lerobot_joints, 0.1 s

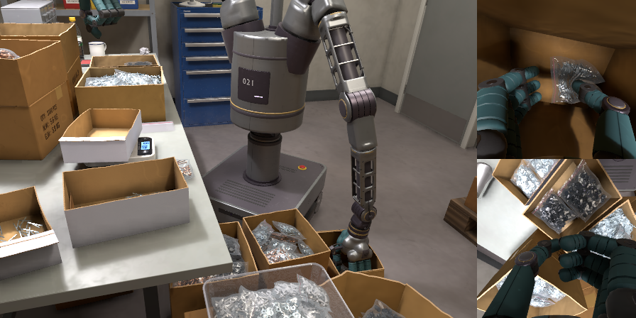R joints 33 9 4 112 -24 51 -105, 485 -529 1006, 0 0 -100, 0 100 0, 0, tips 0 0 232, 37 18 173, 0 18 173, -37 18 173. L joints 59 118 -31 45 -84 -16 96, 224 535 44, 7 -4 -100, -64 -77 -2, 79, tips 0 54 232, 37 -53 234, 0 -53 234, -37 -53 235. Torso joints 43. Camera 1512 672 1239, -78 -42 -46, -49 87 3
{"right_j1.pos": 33.3, "right_j2.pos": 9.1, "right_j3.pos": 4.5, "right_j4.pos": 112.1, "right_j5.pos": -23.5, "right_j6.pos": 51.0, "right_j7.pos": -105.1, "right_grip.pos": 0, "right_thumb_x.pos": 0.0, "right_thumb_y.pos": -0.2, "right_thumb_z.pos": 232.1, "right_index_x.pos": 36.8, "right_index_y.pos": 17.9, "right_index_z.pos": 172.8, "right_middle_x.pos": 0.0, "right_middle_y.pos": 17.9, "right_middle_z.pos": 173.3, "right_ring_x.pos": -36.8, "right_ring_y.pos": 17.9, "right_ring_z.pos": 172.8, "left_j1.pos": 58.9, "left_j2.pos": 117.5, "left_j3.pos": -31.1, "left_j4.pos": 44.6, "left_j5.pos": -83.8, "left_j6.pos": -16.4, "left_j7.pos": 96.0, "left_grip.pos": 39, "left_thumb_x.pos": 0.0, "left_thumb_y.pos": 53.7, "left_thumb_z.pos": 231.9, "left_index_x.pos": 36.8, "left_index_y.pos": -52.7, "left_index_z.pos": 234.5, "left_middle_x.pos": 0.0, "left_middle_y.pos": -53.2, "left_middle_z.pos": 234.5, "left_ring_x.pos": -36.8, "left_ring_y.pos": -52.7, "left_ring_z.pos": 234.5, "t1.pos": 43.3}

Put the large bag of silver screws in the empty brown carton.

{"right_j1.pos": 30.0, "right_j2.pos": 8.1, "right_j3.pos": 5.3, "right_j4.pos": 114.9, "right_j5.pos": -26.1, "right_j6.pos": 48.5, "right_j7.pos": -96.3, "right_grip.pos": 0, "right_thumb_x.pos": 0.0, "right_thumb_y.pos": -0.3, "right_thumb_z.pos": 232.3, "right_index_x.pos": 36.9, "right_index_y.pos": 18.1, "right_index_z.pos": 172.8, "right_middle_x.pos": 0.0, "right_middle_y.pos": 17.9, "right_middle_z.pos": 172.9, "right_ring_x.pos": -36.9, "right_ring_y.pos": 18.1, "right_ring_z.pos": 172.8, "left_j1.pos": 58.0, "left_j2.pos": 112.3, "left_j3.pos": -27.4, "left_j4.pos": 53.5, "left_j5.pos": -71.9, "left_j6.pos": -16.0, "left_j7.pos": 80.0, "left_grip.pos": 38, "left_thumb_x.pos": 0.0, "left_thumb_y.pos": 51.1, "left_thumb_z.pos": 231.6, "left_index_x.pos": 36.9, "left_index_y.pos": -52.5, "left_index_z.pos": 234.4, "left_middle_x.pos": 0.0, "left_middle_y.pos": -52.9, "left_middle_z.pos": 234.5, "left_ring_x.pos": -36.9, "left_ring_y.pos": -52.6, "left_ring_z.pos": 234.9, "t1.pos": 43.5}
